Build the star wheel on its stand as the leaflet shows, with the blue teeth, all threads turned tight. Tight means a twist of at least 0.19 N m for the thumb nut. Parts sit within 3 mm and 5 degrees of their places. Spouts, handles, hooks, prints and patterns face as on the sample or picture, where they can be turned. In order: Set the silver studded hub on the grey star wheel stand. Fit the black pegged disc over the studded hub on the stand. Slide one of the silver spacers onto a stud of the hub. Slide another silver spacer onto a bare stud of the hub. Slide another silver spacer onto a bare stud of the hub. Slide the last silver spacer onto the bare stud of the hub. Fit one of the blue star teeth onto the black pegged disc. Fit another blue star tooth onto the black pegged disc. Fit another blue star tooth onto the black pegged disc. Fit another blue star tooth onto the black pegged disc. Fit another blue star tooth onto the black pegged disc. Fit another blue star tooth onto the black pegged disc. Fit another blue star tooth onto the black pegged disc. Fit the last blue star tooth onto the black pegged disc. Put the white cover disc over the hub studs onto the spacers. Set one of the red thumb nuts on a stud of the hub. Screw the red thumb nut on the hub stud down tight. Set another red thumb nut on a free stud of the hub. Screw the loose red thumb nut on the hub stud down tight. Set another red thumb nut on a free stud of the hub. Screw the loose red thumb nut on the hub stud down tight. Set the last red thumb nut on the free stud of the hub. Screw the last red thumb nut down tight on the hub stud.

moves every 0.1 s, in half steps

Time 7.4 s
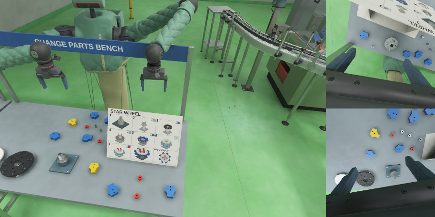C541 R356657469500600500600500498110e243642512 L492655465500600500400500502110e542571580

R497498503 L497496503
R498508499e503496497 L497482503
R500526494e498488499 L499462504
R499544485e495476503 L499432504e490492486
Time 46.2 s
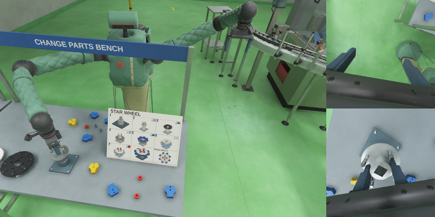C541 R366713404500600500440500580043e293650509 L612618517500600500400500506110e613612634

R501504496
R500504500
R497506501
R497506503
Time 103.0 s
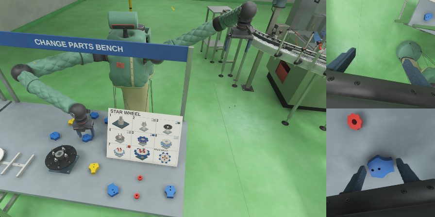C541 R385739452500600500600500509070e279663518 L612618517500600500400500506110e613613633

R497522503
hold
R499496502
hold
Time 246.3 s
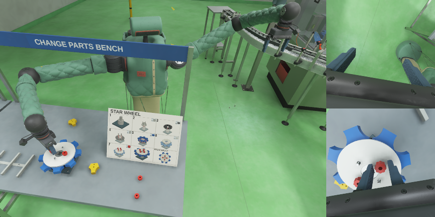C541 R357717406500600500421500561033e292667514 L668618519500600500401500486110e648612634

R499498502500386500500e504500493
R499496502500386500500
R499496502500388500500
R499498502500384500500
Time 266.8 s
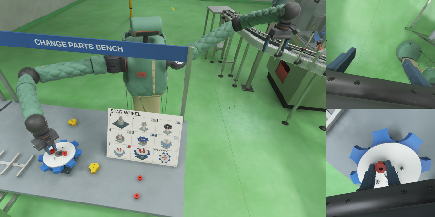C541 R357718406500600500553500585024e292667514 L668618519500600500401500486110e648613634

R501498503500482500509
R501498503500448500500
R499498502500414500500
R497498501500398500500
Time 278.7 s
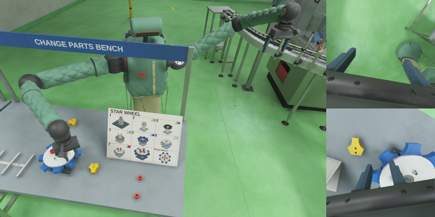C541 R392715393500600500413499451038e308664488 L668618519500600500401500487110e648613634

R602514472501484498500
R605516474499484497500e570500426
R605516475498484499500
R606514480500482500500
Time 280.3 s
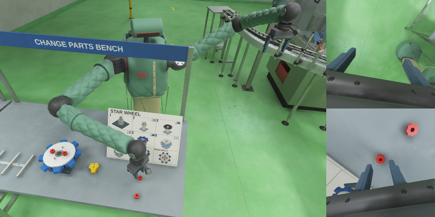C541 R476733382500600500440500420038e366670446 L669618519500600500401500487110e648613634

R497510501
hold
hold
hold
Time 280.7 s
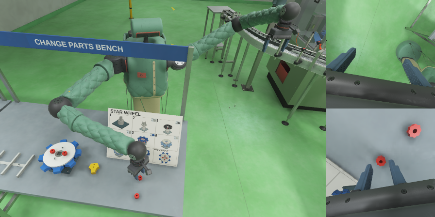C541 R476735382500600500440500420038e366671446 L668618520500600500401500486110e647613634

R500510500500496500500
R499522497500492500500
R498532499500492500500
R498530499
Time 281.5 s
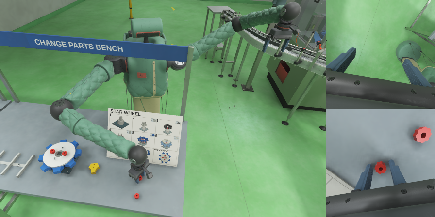C541 R476742381500600500444500417038e367675445 L669618519500600500401500486110e647613634

R499498502500500500462
hold
hold
hold
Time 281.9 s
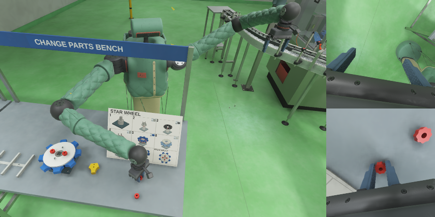C541 R477742381500600500444500417023e367675445 L668618519500600500401500486110e648613634

R497494501
R497482501
R491470503500498500500
R462456507500484500500
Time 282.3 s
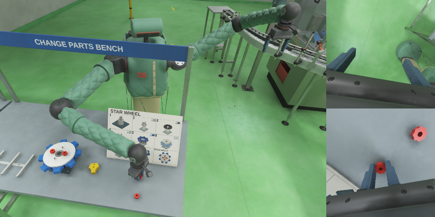C541 R475739382500600500446500416023e367673446 L669618519500600500401500487110e647613634

R429450510500466500500
R403452512500452500500
R392462515500442500500
R390468514500438500500
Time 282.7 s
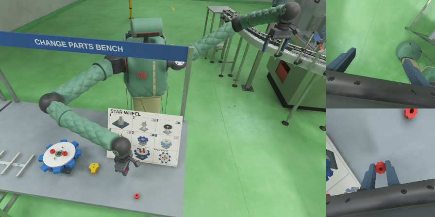C541 R455730384500600499480499402023e351670452 L668618520500600500401500486110e647613634

R388470514502432501500
R390472514502428501500e431490543
R388472514502424501500e433488545
R390472514500424500500e436492546
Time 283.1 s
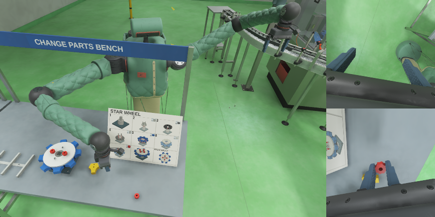C541 R435725386500600500526500403023e334667463 L669618519500600500401500486110e648613634

R389470516500422500500e438498549
R389472516500422500500e441498550
R386470513500420500500e443492553
R388472514502422501500
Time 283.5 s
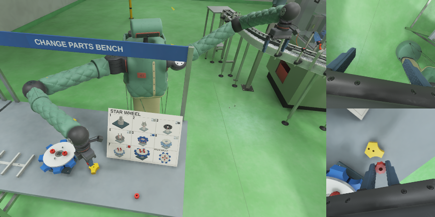C541 R408718390500600500579500438023e319666476 L668618519500600500401500487110e648614634

R388470514500424500500
R387472516500426500500
R388472514500432500500
R386472513500434500500
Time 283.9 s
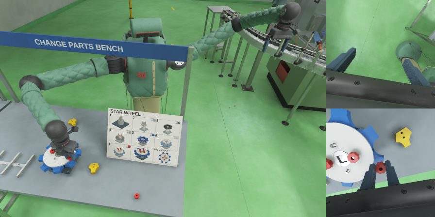C541 R385713393501600500599499486023e307666490 L668618520500600500401500487110e648614634

R390478514499440502500e462494553
R401488514499450502500
R416502512500462500500
R449516507500478500500
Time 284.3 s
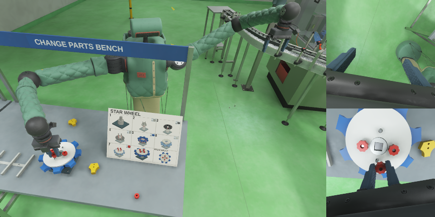C541 R365712395501600500598500520023e299666501 L668618520500600500401500486110e648613634

R482520503
R499514502
hold
R499496502500500500500
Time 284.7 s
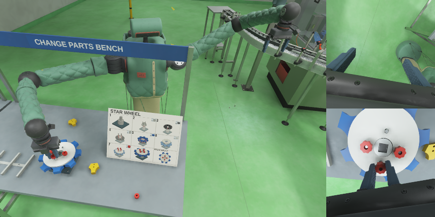C541 R364715395500600500598500521023e298667503 L668618519500600500401500487110e648613634

hold
hold
R499500504
R499502504
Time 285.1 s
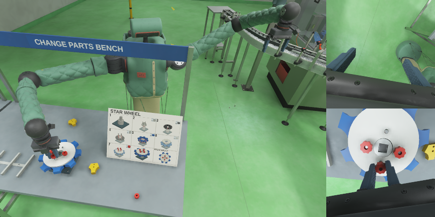C541 R364715395500600500598500521023e298667503 L668618519500600500401500487110e648613634

R499504504
R499506504
R497510503
R497508501
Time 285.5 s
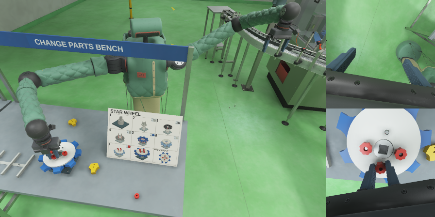C541 R364716396500600500598500521023e298667503 L668618519500600500401500486110e648613634

R499506502
R499500502
hold
hold
R499500502500506500500
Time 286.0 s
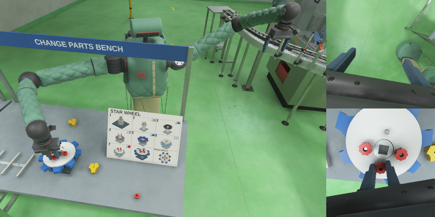C541 R364717395500600500598500521023e298668503 L668618519500600500401500486110e648613634

R499504502500518500500
R499504502500554500500
R499504502500592500500
R499504502500612500500e504500493
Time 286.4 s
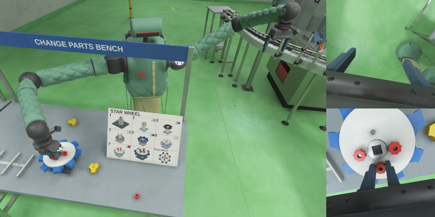C541 R365717395500600500597500474023e298668503 L668618520500600500401500487110e648613634

R497504503500614500500
R497504503500616500500
R497504503500616500500e504496495
R497504503500616500500
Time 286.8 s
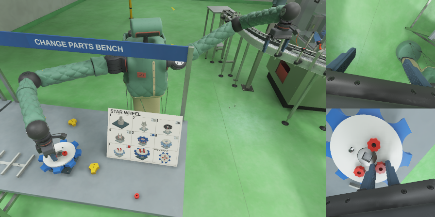C541 R365717395500600500555500416023e298667503 L669618519500600500401500486110e648613634

R497504503500616500500
R497504503500616500500
R496504505500616500500
R496504505500614500500e504500493
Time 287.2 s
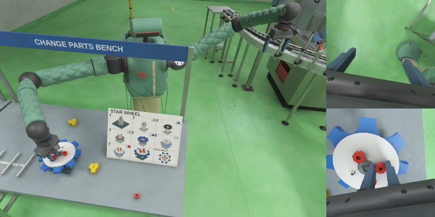C541 R365717395500600500465500406023e298668503 L668618519500600500401500486110e648613634

R496504505500616500500
R496504505500616500500
R496504507500614500500e504500493
R498504508500614500500e504496493
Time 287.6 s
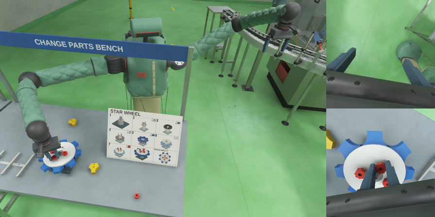C541 R365717395500600500407500463023e298667503 L668618519500600500401500486110e648613634

R498504508500616500500e504498493
R498502508500614500500e504500493
R498502508502616501500e504500493
R499502508502614501500e505504491
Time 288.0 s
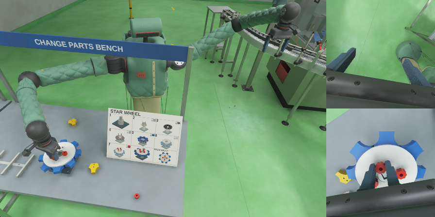C541 R364717395500600500410500545023e298667503 L668618519500600500401500487110e648613634

R499502508500614500500e504502493
R499502508500614500500e504498493
R500502506502614501500
R500502506501614498500
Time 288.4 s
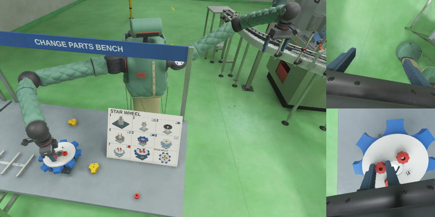C541 R364717395500600500473500596023e298667503 L668618519500600500401500487110e648613634

R500502506500614500500
R500502506502614501500e504498493
R501502504501608498500
R501502504500568500500
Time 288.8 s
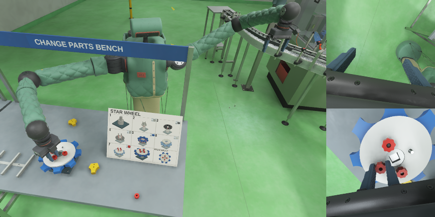C541 R364717395500600500548500588023e298667503 L668618519500600500401500487110e648613634

R501502504500526500500
hold
hold
R501500504500494500510
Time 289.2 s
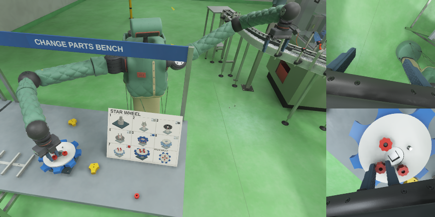C541 R364717395500600500552500586023e298667503 L668618519500600500401500487110e648613634

R501498504500482500500
R501496504501448498500
R499496504500414500500
R497498501500396500500e504500493
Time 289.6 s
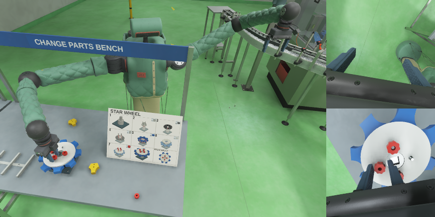C541 R364717396500600500510500600033e298667503 L668618520500600500401500486110e648613634

R499498502500392500500
R499498502500392500500
R499498502500392500500e504500493
R499496502500394500500
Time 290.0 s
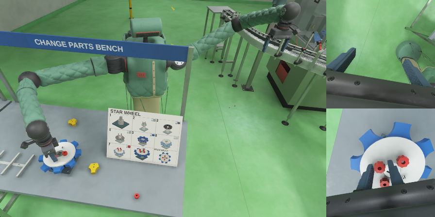C541 R364717396500600500443500582033e298667503 L668618519500600500401500486110e648613634

R499496502500394500500
R499500502500394500500e504500493
R497498501500394500500
R497496501500392500500
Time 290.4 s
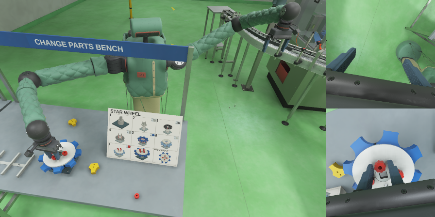C541 R364717395500600500402500518033e298667503 L668618519500600500401500486110e648613634

R499498502500392500500
R499498502501392498500e504496495
R499500502501392498500
R497496501500392500500
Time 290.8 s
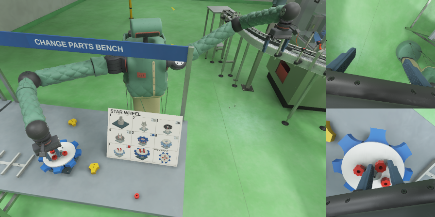C541 R364717395500600500424500435033e298667503 L668618519500600500401500487110e648614634

R499498502500392500500
R499498502500394500500
R499498502500392500500e504498493
R497498501500392500500
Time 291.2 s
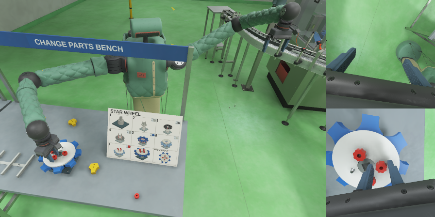C541 R364717395499600500492500400033e298668503 L668618519500600500401500486110e648613634

R497498501500392500500
R499498502500394500500
R499498502501392498500e504496495
R499498502501390498500
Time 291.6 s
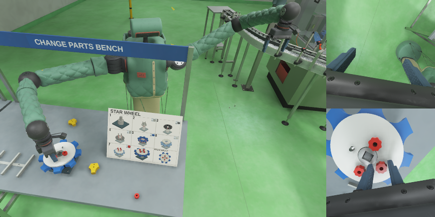C541 R364717395500600500565500424033e298667503 L668618519500600500401500487110e648613634

R499496502500394500500
R499498502500394500500
R497498501500392500500
R497498501500390500500e504498493
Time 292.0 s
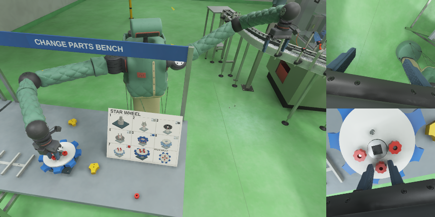C541 R364717395500600500600500492033e298668503 L668618519500600500401500487110e648614634

R499498504500400500500
R499498502500436500500
R499498502
R499498502500496500500
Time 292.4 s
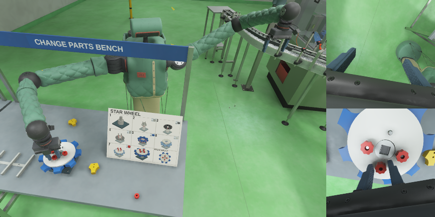C541 R364717395500600500595500531033e298668503 L668618519500600500401500486110e648613634

hold
hold
R497498501500506500467
R497498501500518500500
R499498502500552500500
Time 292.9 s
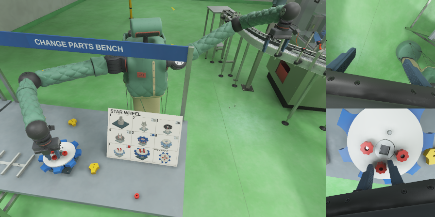C541 R364717395500600500597500525027e298668503 L668618519500600500401500486110e648613634

R499498502500588500500
R499498502500604500500e504494495
R499498502498608499500
R497498503500610500500
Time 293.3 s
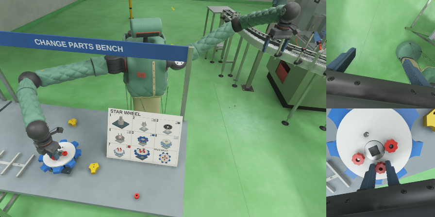C541 R365717395500600500590500457023e298667503 L668618519500600500401500486110e648614634

R497498503500608500500
R497498503500608500500
R497498503500608500500e504498493
R497498503499608502500
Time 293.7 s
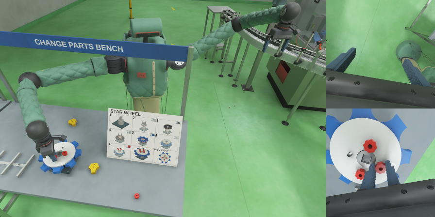C541 R365717395500600500542500409023e298668503 L668618519500600500401500486110e648613634

R497496503499606502500
R496496505500610500500e504500493
R496496505500610500500
R496496505499606502500
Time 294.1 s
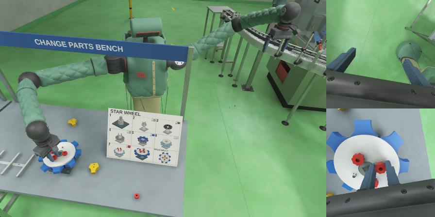C541 R365717395500600500465500406023e298667503 L668618519500600500401500486110e648613634

R496496505499608502500e504494495
R496496507500606500500
R498496508502608501500
R498496508502608501500
